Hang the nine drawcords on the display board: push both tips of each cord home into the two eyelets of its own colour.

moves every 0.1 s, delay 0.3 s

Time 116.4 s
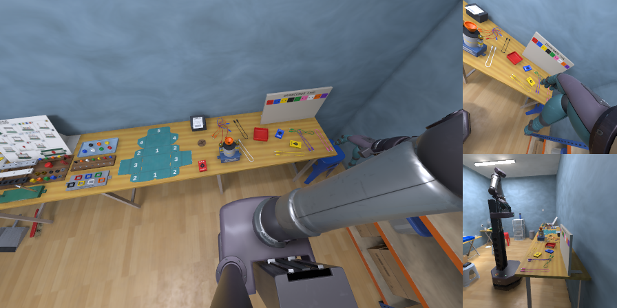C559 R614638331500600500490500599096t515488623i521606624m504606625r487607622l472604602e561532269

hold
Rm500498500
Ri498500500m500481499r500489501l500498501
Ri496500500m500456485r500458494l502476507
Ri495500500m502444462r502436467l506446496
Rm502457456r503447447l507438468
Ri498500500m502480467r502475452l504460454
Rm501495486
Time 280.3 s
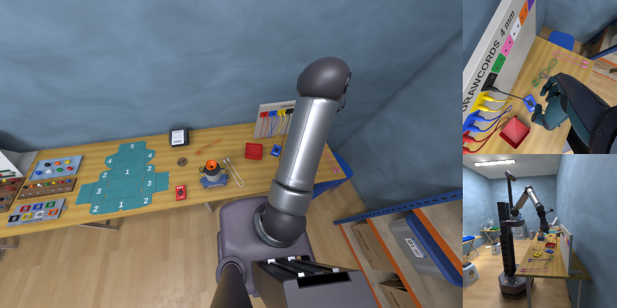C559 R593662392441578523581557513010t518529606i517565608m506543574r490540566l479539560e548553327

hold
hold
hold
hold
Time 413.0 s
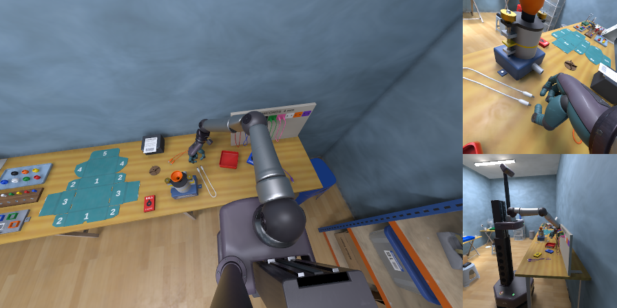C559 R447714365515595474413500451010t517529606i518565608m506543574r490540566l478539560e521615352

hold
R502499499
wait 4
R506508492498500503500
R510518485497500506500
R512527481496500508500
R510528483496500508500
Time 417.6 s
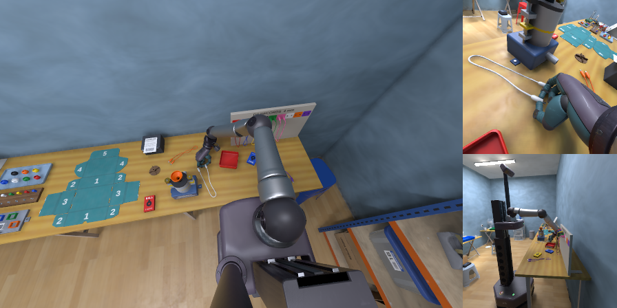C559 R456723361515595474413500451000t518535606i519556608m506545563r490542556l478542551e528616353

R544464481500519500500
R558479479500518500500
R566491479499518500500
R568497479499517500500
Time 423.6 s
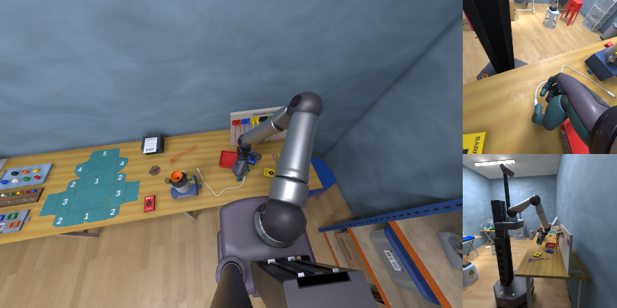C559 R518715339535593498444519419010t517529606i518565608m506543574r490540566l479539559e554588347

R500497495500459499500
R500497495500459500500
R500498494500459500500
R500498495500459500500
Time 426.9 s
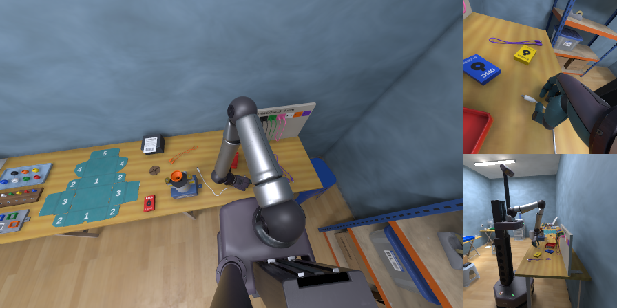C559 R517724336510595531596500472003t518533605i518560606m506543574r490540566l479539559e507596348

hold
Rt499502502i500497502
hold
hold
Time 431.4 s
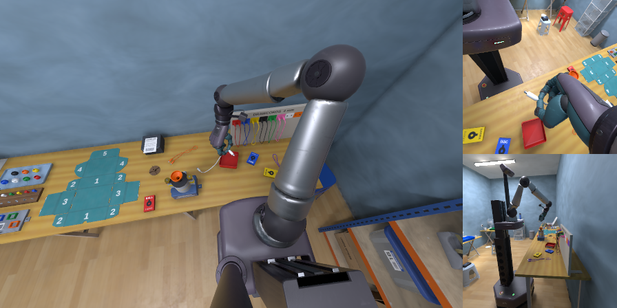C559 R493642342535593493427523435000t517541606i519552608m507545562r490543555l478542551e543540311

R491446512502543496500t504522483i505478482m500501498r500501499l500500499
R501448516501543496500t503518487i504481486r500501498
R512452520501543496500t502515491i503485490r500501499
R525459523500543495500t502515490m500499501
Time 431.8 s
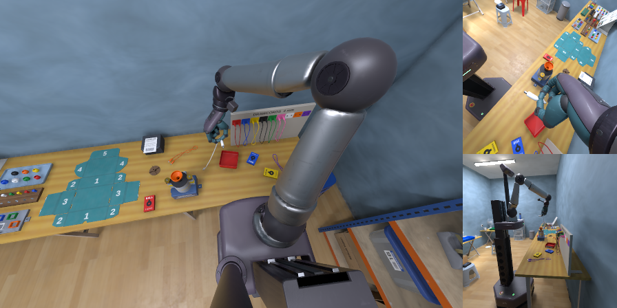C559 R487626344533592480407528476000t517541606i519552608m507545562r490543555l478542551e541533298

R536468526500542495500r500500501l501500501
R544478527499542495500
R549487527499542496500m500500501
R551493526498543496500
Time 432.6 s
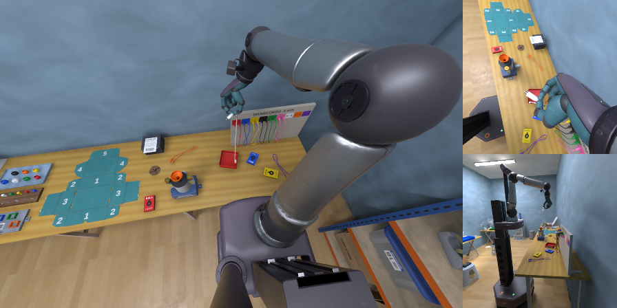C559 R504607359511590457428537559000t518540607i519551608m507545562r490544555l478542550e539529283

R553503523496542497500
R553506522496543497500
R553509521496543498500
R551515520496543498500
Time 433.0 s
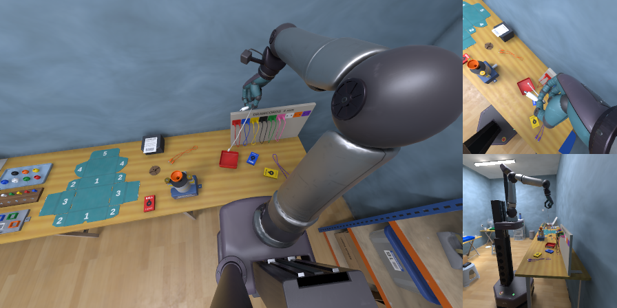C559 R520607366493588453464542583000t518540607i519551608m507545562r490544555l478542550e540529283

R549521518496543499500
R545529514496543500500t503517488i504483488
R540536510496543500500
R534543505496542501500
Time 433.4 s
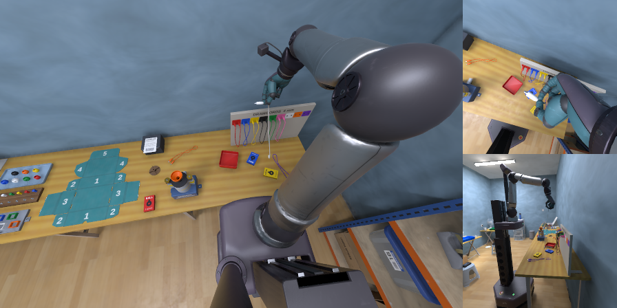C559 R535610374473586457506546588000t518540607i519551608m507545562r490544555l478542550e542530287

R528547501496542501500t503520486i504481485
R525550497496543502500t504523483i505479482
R524550495496543502500t503520486i504481485
R525550494497543503500t502516489i503484488
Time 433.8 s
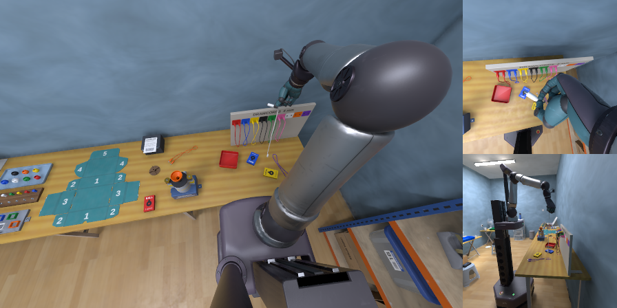C559 R547621378455584470544551574000t517540607i519551608m507545562r490544555l478542550e543531291

R528548493497543503500t502515490i503485489e506508518
R533548491498539503500
R539548490498533503500t502516490
R546549488499523502500
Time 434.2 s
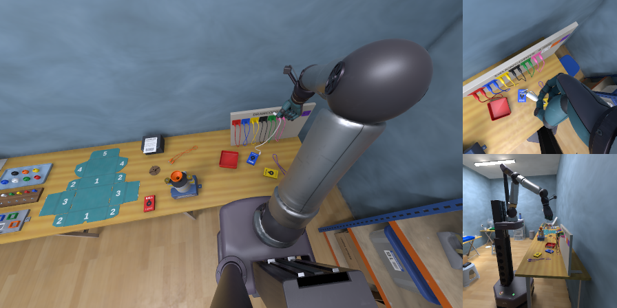C559 R554637378443581490571555544000t518540607i519551608m507545562r490544555l478542550e544533297

R551548488500514501500
R555547488
R556546490
R547539499
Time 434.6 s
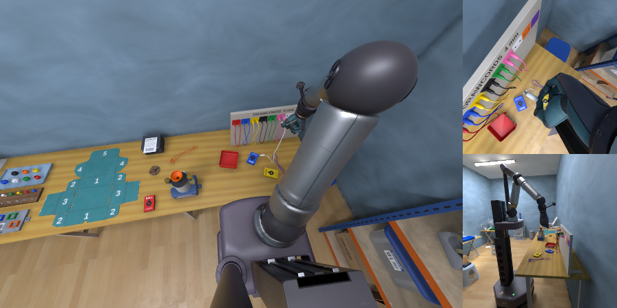C559 R566653376440579509580558516000t518539607i519551608m507545562r490544555l478542550e550537304

R531527512
R514515519t503517489i504484488
R504506518t502516490i503485489
R499501511
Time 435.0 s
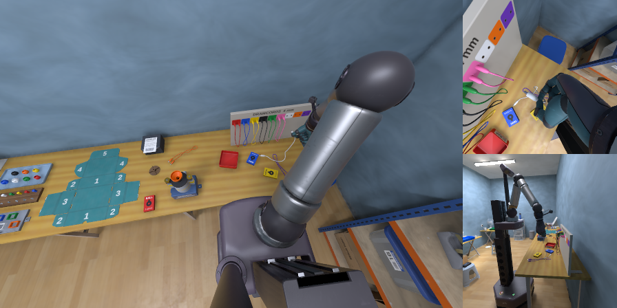C559 R582667374440579511580559514000t518539607i519551608m507545562r490544555l478542550e561545312

hold
hold
hold
hold
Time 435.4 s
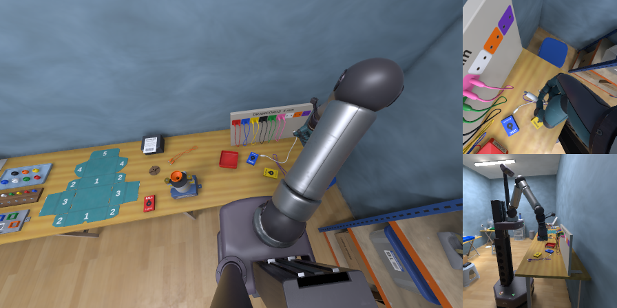C559 R585669379440579511580558514000t517539607i519551608m507545562r490544555l478542550e562548315

hold
hold
R499499499
hold
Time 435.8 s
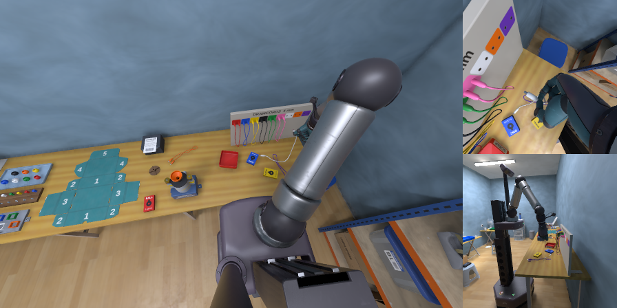C559 R585669380440580511580558514000t517539607i519551608m507545562r490544555l478542550e562548315

hold
hold
hold
hold
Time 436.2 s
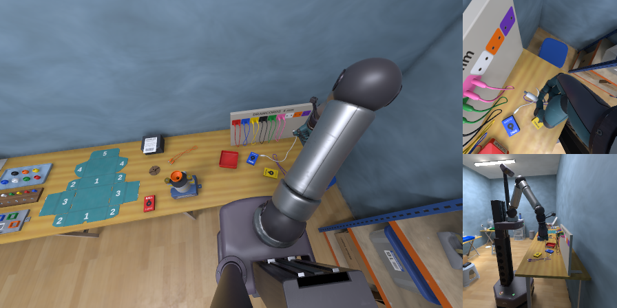C559 R584669380440580511580558514000t517539607i519551608m507545562r490544555l478542550e561548315

hold
hold
hold
hold
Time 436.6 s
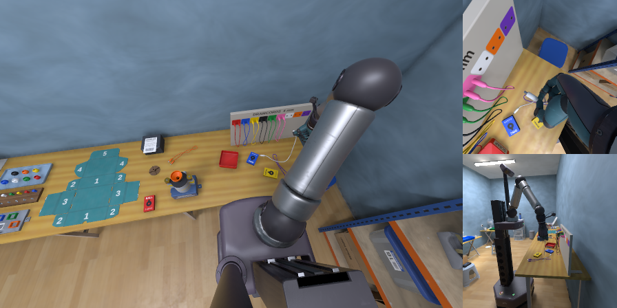C559 R584669380440580511580558514000t518539607i519551608m507545562r490544555l478542550e561548315

hold
hold
hold
hold
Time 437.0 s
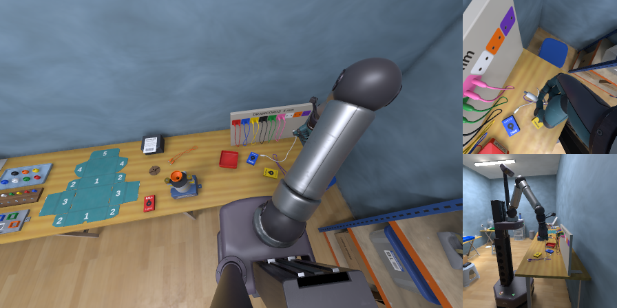C559 R584669380440580511580558514000t518539607i519551608m507545562r490544555l478542550e561548315

hold
hold
hold
hold
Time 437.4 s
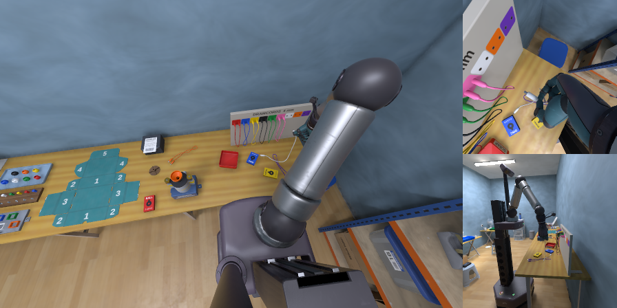C559 R584669380440580511580558514000t518539607i519551608m507545562r490544555l478542550e561548315

hold
hold
hold
hold
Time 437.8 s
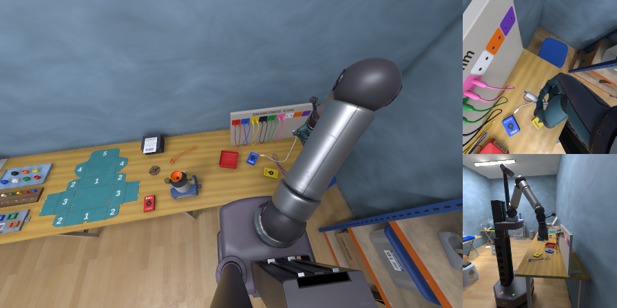C559 R584669380440580511580558514000t518539607i519551608m507545562r490544555l478542550e561548315

hold
R499501511503498500500
R497502525507496501500
R496503541511493502500
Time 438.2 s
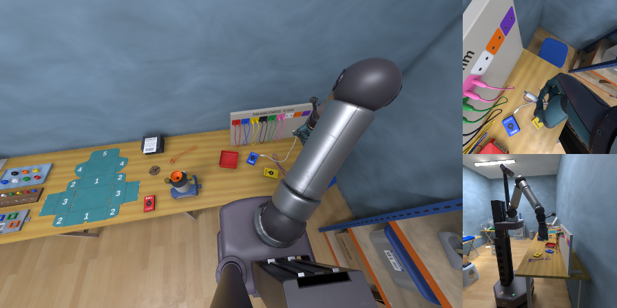C559 R584669380440580511580558514000t518539607i519551608m507545562r490544555l478542550e561548315

R495502549513493502500
R495501548511494502500
R494500542t503519487i504482487
R495500531
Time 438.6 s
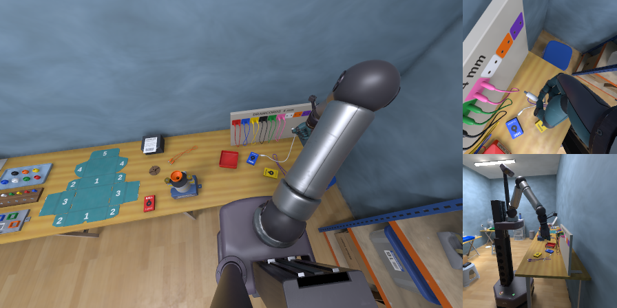C559 R584670388439578514579558522000t518539607i519551608m507545562r490544555l478542550e565551318

R495500522t502516489i503485489
R497500514
R498499509t502516490
R499499507
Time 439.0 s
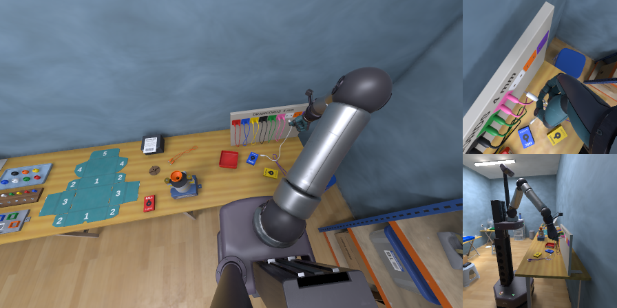C559 R582670401437576517577557529000t517539607i519551608m507545562r490544555l478542550e567556322

R498499507
R498499507500501500500
R498499508499502500500
R497498509499503500500t503517488i504484488
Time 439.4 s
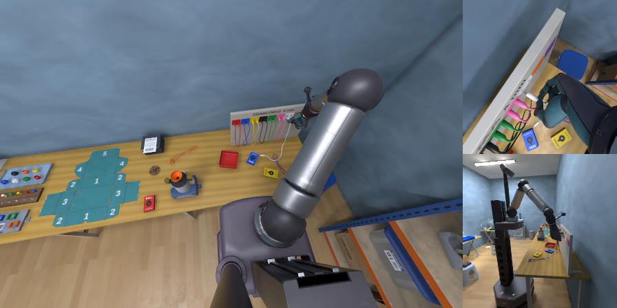C559 R581670405437576518577557529000t518539607i519551608m507545562r490544555l478542550e566558324

R496498511498504499500t503520486i504481485
R496498512498504499500t504523483i505479482
R496497513498504499500t505525480i506477480
R495497512t505528477i506475477
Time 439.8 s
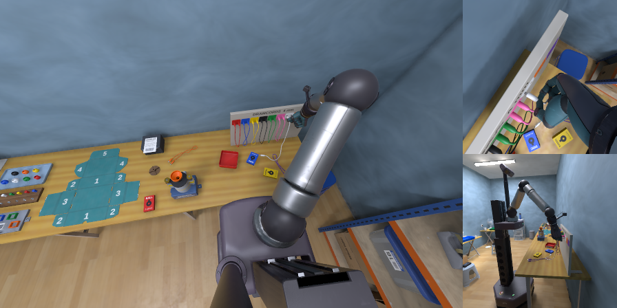C559 R581670407437576518577557527000t517539607i519551608m507545562r490544555l478542550e564559326

R495498509499501500500t506530474i507474474
R497499506501499500500
R499499502502497500500t506529475
hold
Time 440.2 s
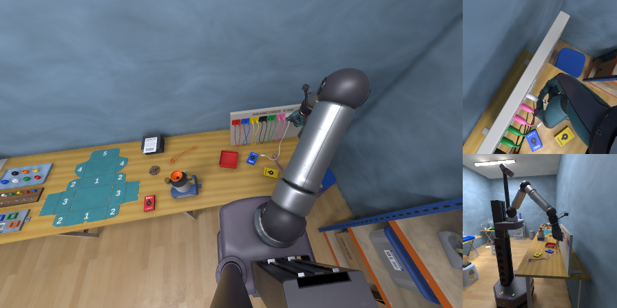C559 R581670409439577518579557522000t517540606i519551608m507545562r490544555l478542550e562559328

hold
hold
hold
hold
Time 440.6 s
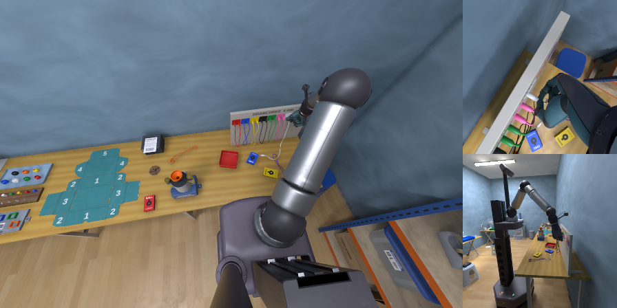C559 R581670408438576518578557525000t517541606i519552608m507545562r490544555l478542550e563559327

R499499502
R499499501t505523481i506478481m500500502r500499502l500499501
R499499500t502508493i502494493m500499503r500499503l501497503
R500499499t501492499i499510499m500499509r500497508l501497507
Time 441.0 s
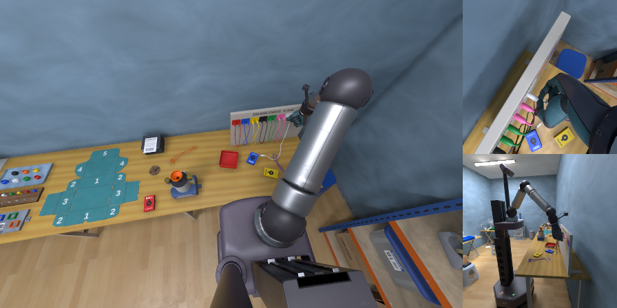C559 R581670408438576518578557525000t517541606i519552608m507545562r490544555l478542550e563559327

R502496498t500489501i498514500m500499509r500497509l501498505
R506492496t500488502i498514501m500499508
R510488491i498507501m500500502r500499503l500500502
R512485485t500498500i500501501m500500502r500500501e508490486
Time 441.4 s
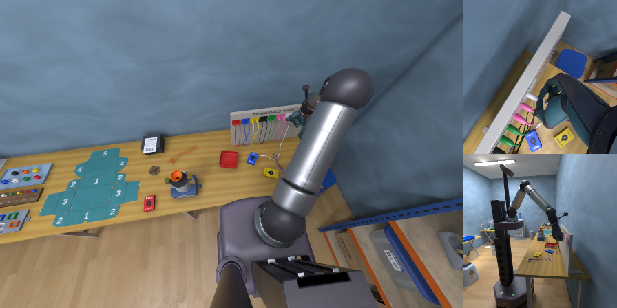C559 R581670408438576518578557525000t518537605i519555606m507544568r490541561l479539555e563559326

R514485473499503500500l500500502
R515487461499505500500i500499500l500500502
R516488452498508500500t500501500
R515490449498508500500
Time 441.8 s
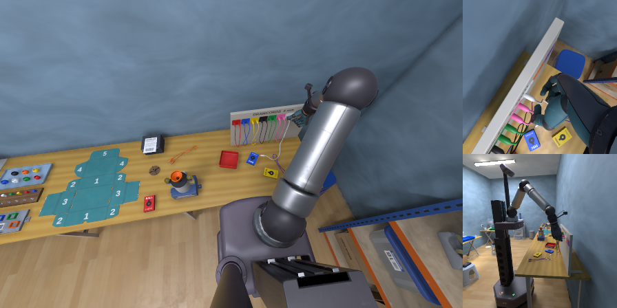C559 R584666404438577518578557525011t518528607i518565608m507544574r490540566l478539558e565556322

R512492455498507499500
R509494465498505499500
R505496477
R503497486499502500500
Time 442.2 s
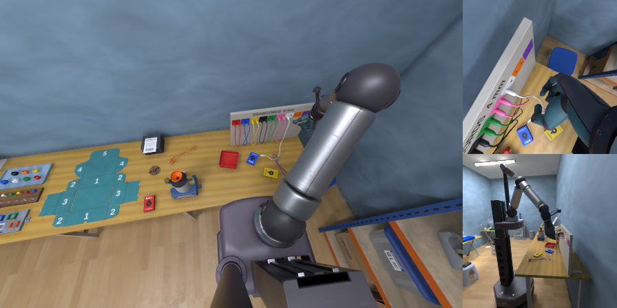C559 R589663391440577522580557518010t518529607i518565608m507544574r490540566l478539559e565548314

hold
R501499496
hold
hold
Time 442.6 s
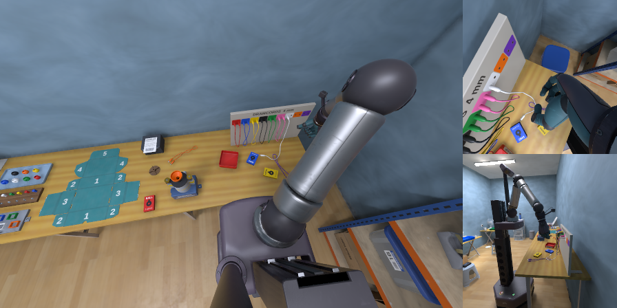C559 R590662384441578523581557514010t518529607i518565608m507544574r490540566l478539560e564546311

R493508498501493497500
R485516497502486494500
R476527496503477490500
R470533496505470487500
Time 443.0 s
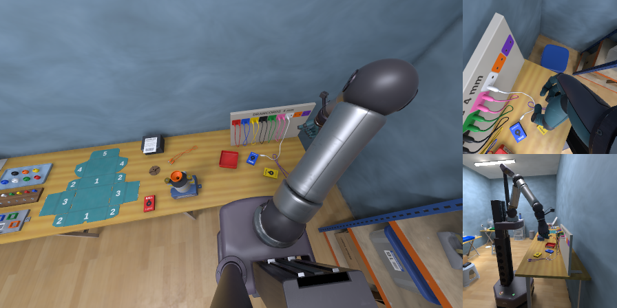C559 R591662384441578522581557515010t518529607i518565608m507544574r490540566l478539559e564546311

R466537496507466485500
R464539496509464485500
R464541496511463486500
R466542496512463487500
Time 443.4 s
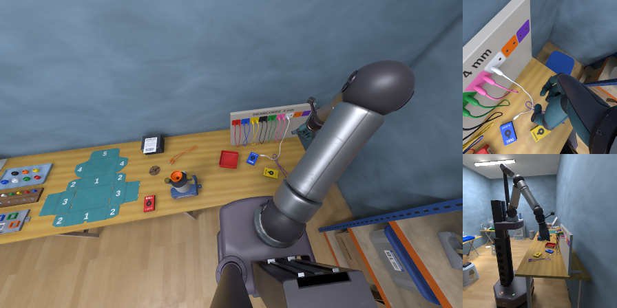C559 R583672382447584510579546540010t518529607i518565608m507544574r490540566l478539560e566548313

R468543496513463488500
R470544496514463489500
R472546497515463491500
R475548497516464493500
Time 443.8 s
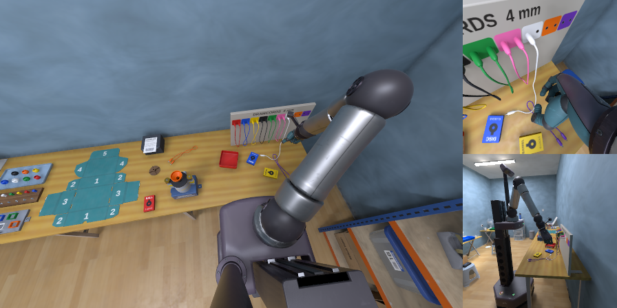C559 R572686381458591500561528574010t518529607i518565608m507544574r490540566l478539560e574555315

R480548498516466495500
R486547499515469497500e559574484
R491541499511478499500e544564486
R495533499507488499500e527546492
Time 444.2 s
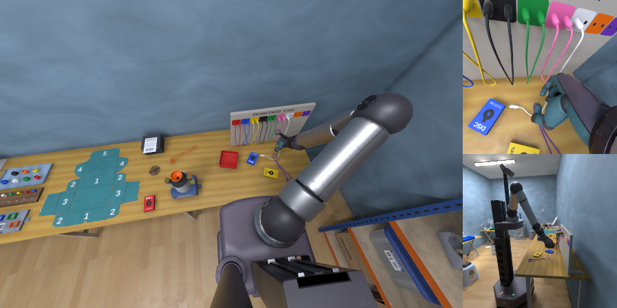C559 R564701380467594500529510595010t518529607i518565608m507544574r490540566l478539560e591572316

R498521499e512527498
Re505513500
hold
hold
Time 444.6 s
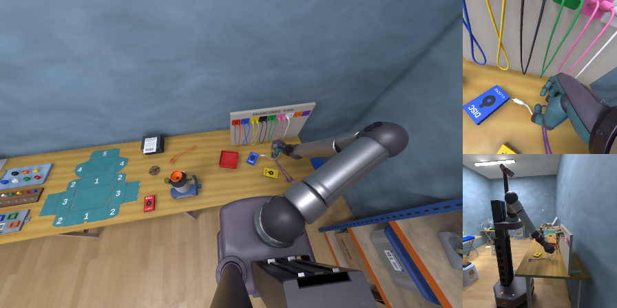C559 R562713380468595503510500600010t518529607i518565608m507544574r490540566l478539560e602589313

hold
hold
R490510500t499501499i500498499
R481521501t500506497i501494497m500500498r500501498l501500498
R477532501t500502499i501498499m499500500r499500500l501500500
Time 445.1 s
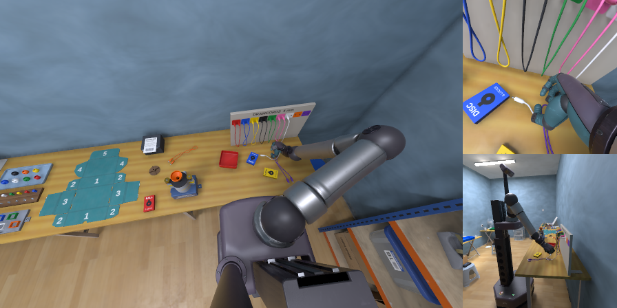C559 R562714380468595503510500599010t518529607i518565608m507544574r490540566l478539560e603590312

R481535501t501507497i501493498m500500498r500500498l500500498
R488530500t500500501i500500501m500500501r500500501l500500501
R494522499t501506498i501494498m500500498r500501499l500500499
R497513499t499497502i499503502m500500502r500500502l500500501
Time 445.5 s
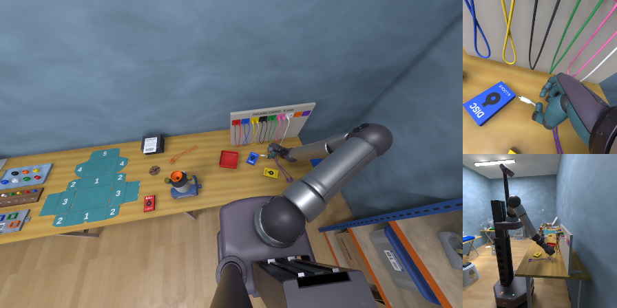C559 R557722381468595503510500599004t518533605i519561606m506544573r490540565l479539559e600596319

hold
Rt499496502m500500502
Rt500501502i500498502
hold
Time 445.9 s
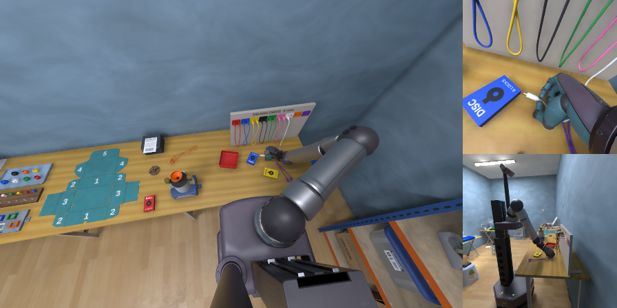C559 R555727381468595503510500599001t518535604i518559606m506543574r490540566l478539559e599601322

R500502498t500502502i500497502
Rt499503501i500496501
Ri500496501
Rt499502500i500496500
Rt499502500i500496500
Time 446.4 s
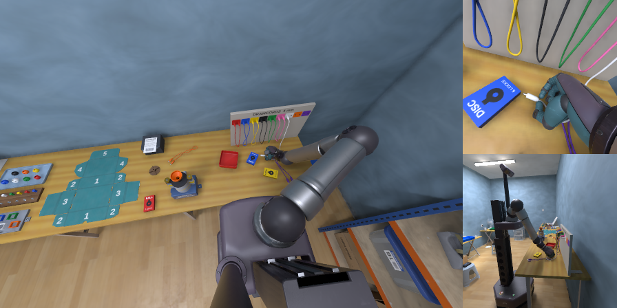C559 R555727381468595504510500599000t518536606i519557607m506544574r490540566l478539559e599601322

Ri500496500
Rt499499500i500500501
Rt500505497i501495497m500500499r500500499l501500499
Rt501511494i502490494m500500497r500500497l501500497
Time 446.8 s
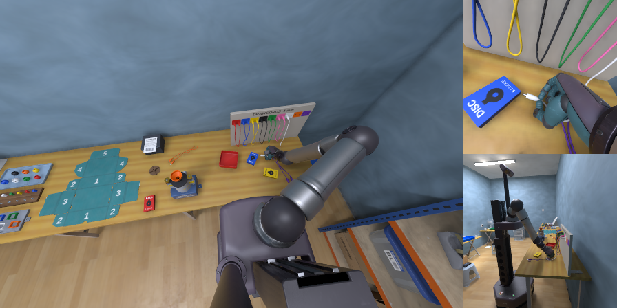C559 R555727381468595504510500599000t518538606i519554607m506543574r490540566l478539559e599601322

Rt502515491i503486491
Rt501514492m500500497r500500497
Rm500500497r500500497l501500498
Ri502488493m500500497r500500497l501501498
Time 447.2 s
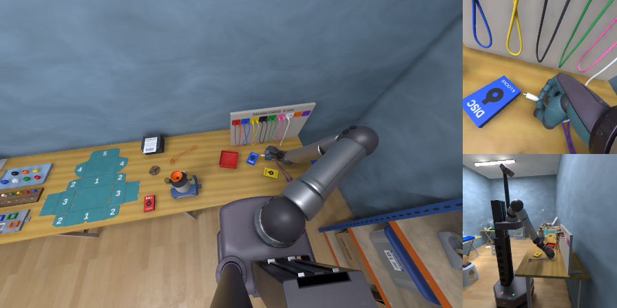C559 R555727381468595503510500599000t518539605i520553606m506544572r490540564l479539557e599601322

Rm500500497r500500497l500501498
Rm500500497r500500497l500500498
Rm500500497l500500498
Rm500500497r500501497l500501498
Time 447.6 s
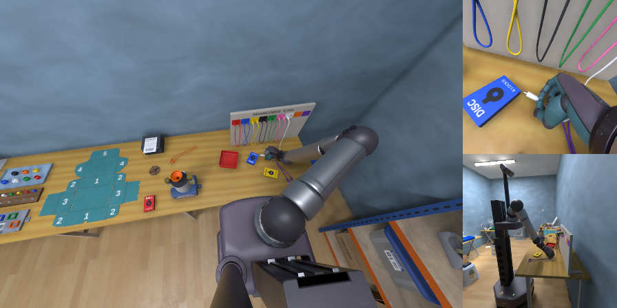C559 R555727381468595503510500599000t518539605i520552606m507544569r490540561l479540555e599601322

R499499499t503521486i504481486
R499494499t504527479i506476479m500501498l500501499
R500485499r499501499l500501499
R501475499t504526480i506477481m500501498
